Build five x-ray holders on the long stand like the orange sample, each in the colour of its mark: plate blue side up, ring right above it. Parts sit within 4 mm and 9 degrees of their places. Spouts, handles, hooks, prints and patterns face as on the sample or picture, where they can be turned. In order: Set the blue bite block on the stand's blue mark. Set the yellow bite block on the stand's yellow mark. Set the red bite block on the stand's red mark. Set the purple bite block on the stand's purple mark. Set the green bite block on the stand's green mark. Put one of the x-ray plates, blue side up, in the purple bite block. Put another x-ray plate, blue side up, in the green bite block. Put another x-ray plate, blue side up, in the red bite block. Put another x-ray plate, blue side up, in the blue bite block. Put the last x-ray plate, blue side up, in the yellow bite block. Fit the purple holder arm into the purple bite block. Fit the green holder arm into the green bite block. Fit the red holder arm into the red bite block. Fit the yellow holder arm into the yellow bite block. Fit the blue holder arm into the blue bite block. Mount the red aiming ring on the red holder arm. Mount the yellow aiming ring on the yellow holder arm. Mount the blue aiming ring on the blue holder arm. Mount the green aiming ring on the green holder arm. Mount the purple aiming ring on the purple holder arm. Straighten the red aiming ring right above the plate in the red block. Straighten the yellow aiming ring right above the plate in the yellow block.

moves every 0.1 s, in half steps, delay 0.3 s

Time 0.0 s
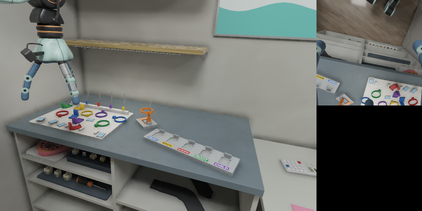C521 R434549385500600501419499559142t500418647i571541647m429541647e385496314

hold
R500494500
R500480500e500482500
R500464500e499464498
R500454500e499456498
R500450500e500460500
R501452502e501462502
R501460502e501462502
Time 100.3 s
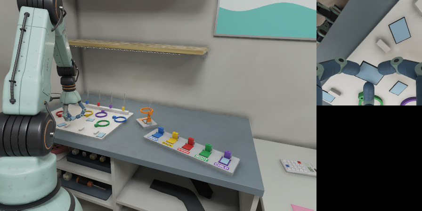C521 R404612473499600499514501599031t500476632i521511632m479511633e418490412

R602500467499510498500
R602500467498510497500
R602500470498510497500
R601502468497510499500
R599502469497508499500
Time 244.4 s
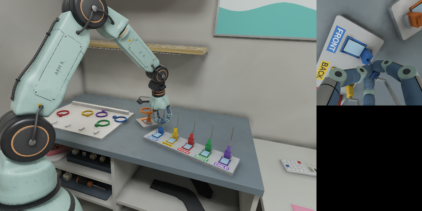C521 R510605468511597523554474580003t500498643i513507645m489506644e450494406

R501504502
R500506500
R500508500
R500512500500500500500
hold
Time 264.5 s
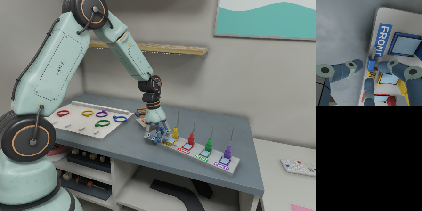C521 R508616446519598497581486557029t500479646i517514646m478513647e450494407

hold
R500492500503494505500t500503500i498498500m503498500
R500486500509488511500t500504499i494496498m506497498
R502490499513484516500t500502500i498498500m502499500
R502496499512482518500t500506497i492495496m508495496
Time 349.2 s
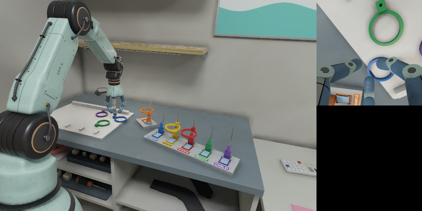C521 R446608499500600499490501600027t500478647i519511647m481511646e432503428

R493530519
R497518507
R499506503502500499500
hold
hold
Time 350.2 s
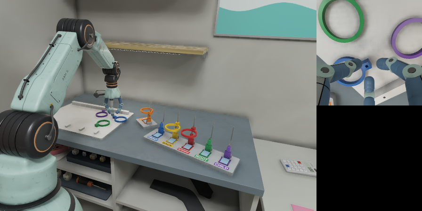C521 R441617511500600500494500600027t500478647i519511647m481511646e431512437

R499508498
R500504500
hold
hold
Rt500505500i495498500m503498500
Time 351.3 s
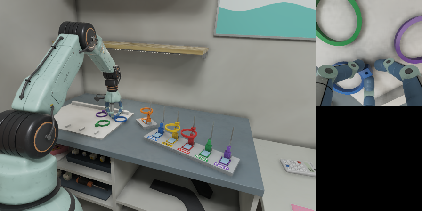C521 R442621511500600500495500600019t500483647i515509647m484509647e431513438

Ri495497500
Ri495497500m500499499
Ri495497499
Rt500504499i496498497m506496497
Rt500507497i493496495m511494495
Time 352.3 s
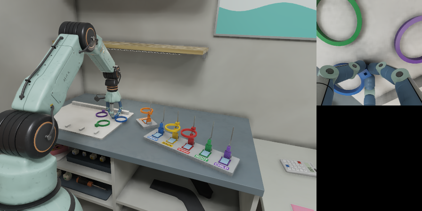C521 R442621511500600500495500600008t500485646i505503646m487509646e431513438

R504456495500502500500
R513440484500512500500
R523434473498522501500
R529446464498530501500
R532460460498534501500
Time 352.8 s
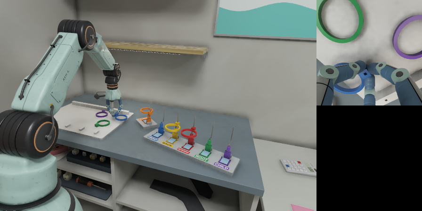C521 R442614511500600500496500600008t500485646i505503646m487509646e432509434

R537470457498536501500
R541474457498536501500
R542474458497536499500
R542474458497536499500
R543474460497536499500
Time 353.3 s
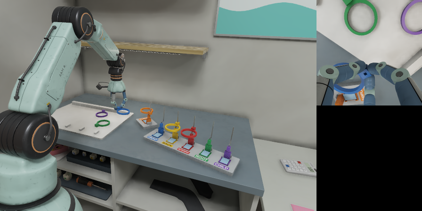C521 R451602500499600499527501596008t500485646i505503646m487509646e434500424

R544474462496534501500
R545474463496534501500i494497496m509491494
R546474465497536499500
R549472468497536499500
R551472472497536499500
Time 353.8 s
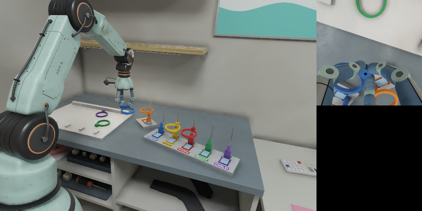C521 R463595489498600497557504582008t500485646i505503646m487509646e437495416

R552474473497536499500
R554474477496536498500
R555474481496534498500
R556474483497534499500
R558472486497536499500t499509496i495497497
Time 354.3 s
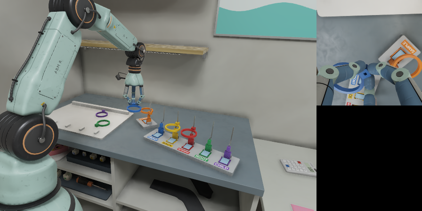C521 R476588481496600496580505560008t500485646i505503645m486508646e440494412

R556474487496536498500
R557476489496534498500
R558476491496534498500
R559474492496536498500
R559478495496534498500
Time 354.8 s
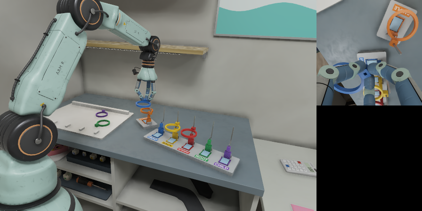C521 R493580476496600494596506526008t500485646i505503645m487508646e447496412

R563488495497530499500
R559502495499522498500t499510495m510490494
R538518497499514498500t499509496i496498498m509490495
R516528499m509490494
R504522499
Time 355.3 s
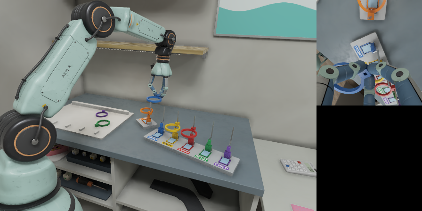C521 R510574474494600493600506495008t500485646i505503645m487508646e457502415

hold
R500500500
hold
R500502500
R503516501
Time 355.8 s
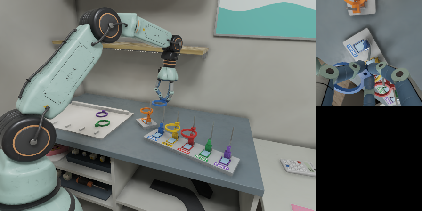C521 R514579474495600493600505491008t500485646i505503646m486508646e458504416

R503530501501502502500
R503528501
R500518500
R500512500t499510495i497498498
R500508500
R500510500
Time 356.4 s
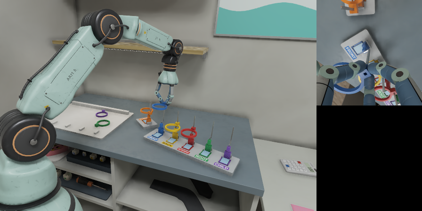C521 R514584474494600493599506491008t500485646i505503646m486508646e459505417

R500512500
hold
Rt499510495i496497498m510489493
Rt499511495i494496497m511488493
Rt499512494i493495496m513487492
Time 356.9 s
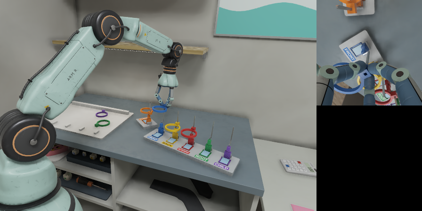C521 R514587474494600493599506491008t500485646i506503646m486508646e460505417

R500504500t499512493i492495495m513487491
R500514500t499512494
R499524498502500499500t499512494
R497536499
R497546499501502497500
R499550498501502497500t499512494i493496496
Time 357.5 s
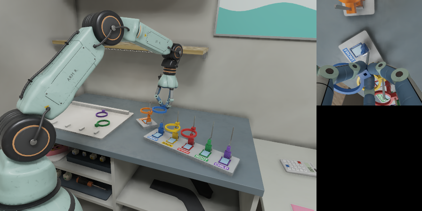C521 R514589474494600494599505491007t500485645i505502645m487508646e460505417

R496548498503500498500
R497544499503500498500
R497538499
R499530498
R499520498
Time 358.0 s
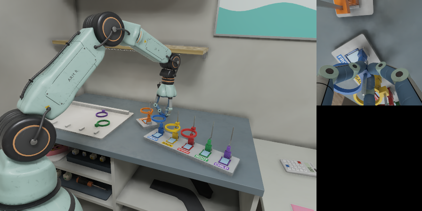C521 R514599474496600495599504490007t500485645i505502645m487508646e460506418

R499512498
hold
hold
R498502501t500506497i497498498m506493496
R498500501t500501500i499500500m501500500
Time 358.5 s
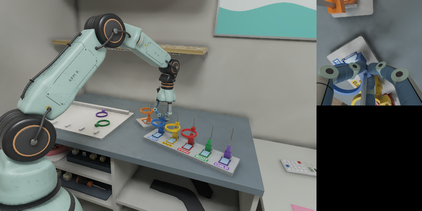C521 R514604474496600496599503490008t500485645i505503646m486508646e461507419

R500498500t500498500i502501500m498501500
Rt500496500i504502500m497502500
Rt500493500i512507500m494502500
Rt500492501i512507501m494502500
Rt500497501m498501500
hold
R500496500
R500478500i501501500
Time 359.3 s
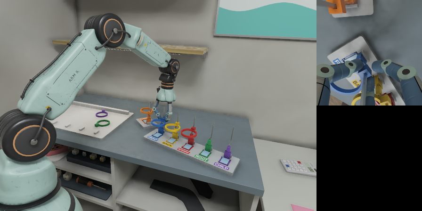C521 R514603474496600496599503490026t500477646i516509646m480511647e461507419

R500456500
R500434500500494500500
R500416500500488500500
R498406501498480501500
R489408502498474504500
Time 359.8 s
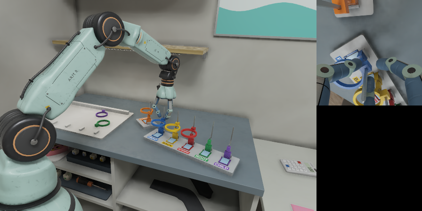C521 R514597474496600496599503490028t500478647i519511647m481511646e459505417

R460440505498474504500
R429476508498474504500
R410508508498472504500
R407532508499472506500
R406540509499472506500
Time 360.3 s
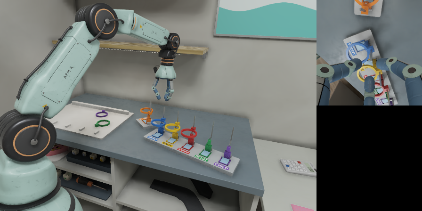C521 R510576474496600494599505509028t500478647i519511647m481512646e455501414

R406540509499472506500
R407540508499472506500
R408540509499472506500
R408538509499472506500
R408538509499474506500
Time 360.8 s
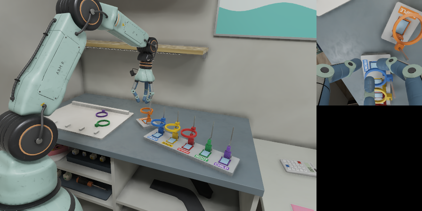C521 R481585477494599491592509538028t500478647i519511647m481512646e442494412

R408540509500474507500
R407540508500472507500
R406540509500472507500
R408538509502474506500
R412538507502474506500
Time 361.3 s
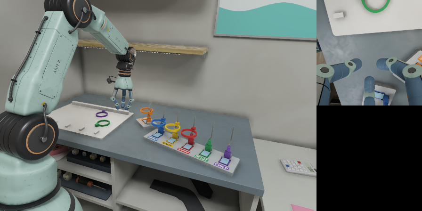C521 R456596479492599488579513560028t500478647i519511647m481512646e434494414

R417538508500474507500
R431540507499480506500
R448542505499488503500
R469540504501494502500
R486534500
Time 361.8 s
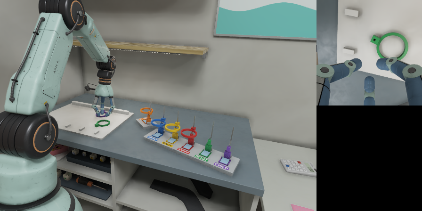C521 R431607481490599486560517578028t500478647i519511647m481512646e428496420

R496518501
hold
R500500500
hold
R502502499
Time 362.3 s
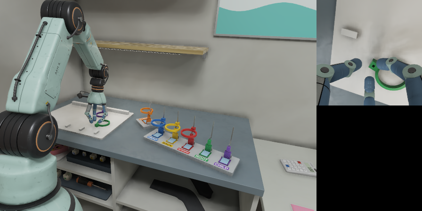C521 R425615482490598486557517581028t500478647i519511647m481512646e427499424

R502510499
R502520499500502500500
R502522499
R500518500
R500514500
R500510500
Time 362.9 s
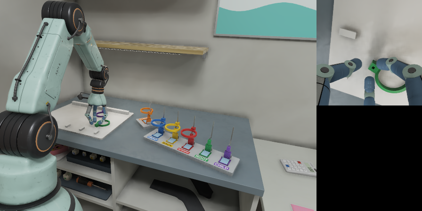C521 R425618482490599486557517580028t500478647i519511647m481512646e427500425

hold
hold
Rt500505500i496498500m504497500
hold
Rt500505500i496498500
Rt500505500i496498500m504497500
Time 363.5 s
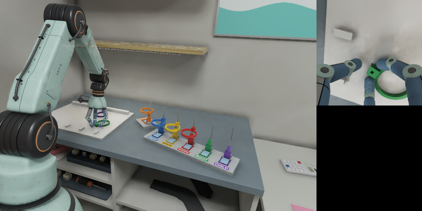C521 R425620482490599486557517580028t500478647i519511646m481512646e427501426

Rt500505500i496498500m504498500
Rt500505500i499500500m501500500
Rt500505500m500501500
Rt500505500
Rt500505500
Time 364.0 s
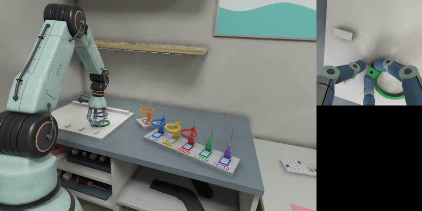C521 R425620482490599486557517580015t500487647i515508647m485508647e427501426

Rt500505500
Rt500503498i495497497m506497497
Rt500506496i489493494m512493494
Rt500509494i484491491m517490491
Rt500509494m516492491
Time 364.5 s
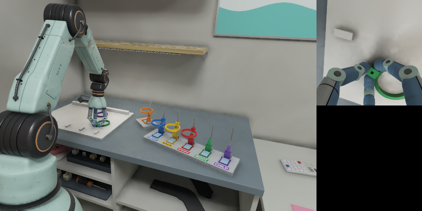C521 R425620482490599486557517580012t500492647i515509647m485509647e427501426

Rm515493492
hold
Ri485494492
hold
hold
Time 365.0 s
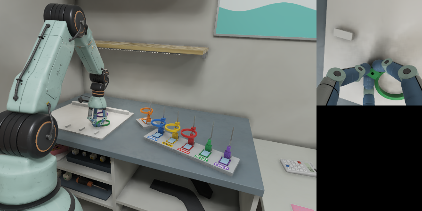C521 R425620482490599486557517580007t500494645i514507646m487507646e427501426

R502478499
R506456498500502500500
R520442494499512498500
R533440488499524496500
R543454486498532494500
R548474483498534494500t500508496i484495492m516494492
R551486483500534493500
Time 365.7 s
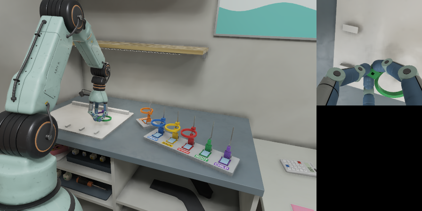C521 R430609480490599487565516574007t500494645i513507646m487507646e428495419

R551488483500534493500
R553488482500536493500
R553488482500536493500
R551488483498534494500
R553488482498536494500
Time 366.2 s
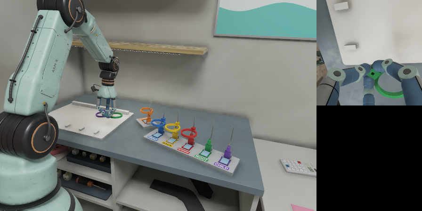C521 R444604476492599490587512548007t500494645i513507646m487507646e431492413

R553488482501536494500
R551488483501534494500
R553486482500536493500m517495491
R553488482500536493500
R551488483501536494500
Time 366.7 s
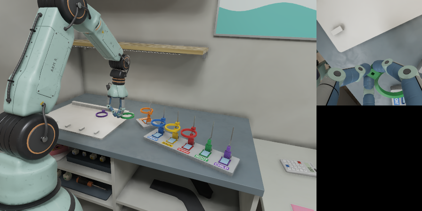C521 R458600471494599492598508516007t500494645i513507646m487507646e435491409

R551488483499536496500
R553488482499534496500
R553488482501534494500
R553486482502536496500
R551486483502536496500
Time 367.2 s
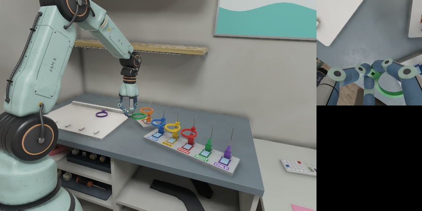C521 R473597466496600494598503482007t500494645i513507646m487507646e438490406

R553488482501536494500
R553488482501536494500
R551488483502536496500
R551488483501536497500t500507497i483495492
R551488483501536497500
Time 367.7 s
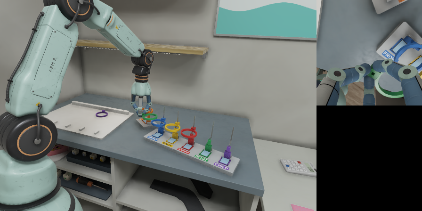C521 R488593462498600497586500450007t500494645i513507646m487507646e441490404

R553488482502536496500
R553488482502536496500
R551488483502534496500
R551488483503536498500
R553488482503536498500
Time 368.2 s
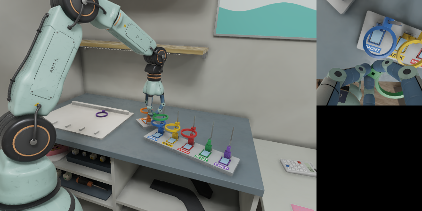C521 R501590457499600499567500425007t500495646i513508646m487507646e445490403

R553490482503534498500
R553488482503536498500
R551488483503536498500
R551488483502536499500
R551488483502536499500t500506497i482495491m517494491
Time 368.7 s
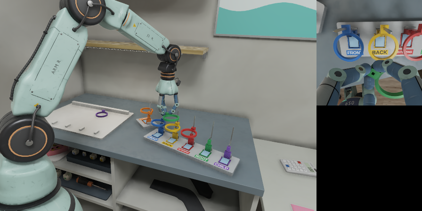C521 R516587453501600503538502407007t500495646i513508646m487507646e450492402

R551488483503534498500
R552488481503536498500
R553488482503536498500
R553488482504536499500
R553488482504536499500
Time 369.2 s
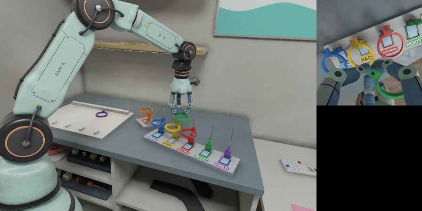C521 R531583448503600505501505400007t500495646i513508646m487507646e458495402

R553488482504536499500
R554488484504536499500
R553488482504536499500
R553488482504534499500
R556488480504530499500
